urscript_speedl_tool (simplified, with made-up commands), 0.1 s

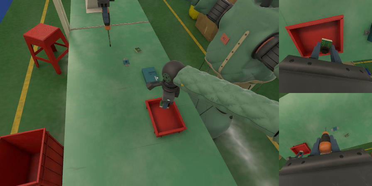R -146 369 722, -2 100 0, -13 -1 99, 29. L 137 624 422, 0 100 0, 17 0 99, 31. Camera 718, 2 79 61, 100 -2 0

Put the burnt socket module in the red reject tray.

right: speedl(in_tool([0.000, -0.002, 0.000, 0.00, 0.00, 0.00]), a=5)
right: rq_move(255)
left: speedl(in_tool([-0.010, -0.038, 0.021, -0.01, -0.03, 0.06]), a=5)
left: rq_move(206)
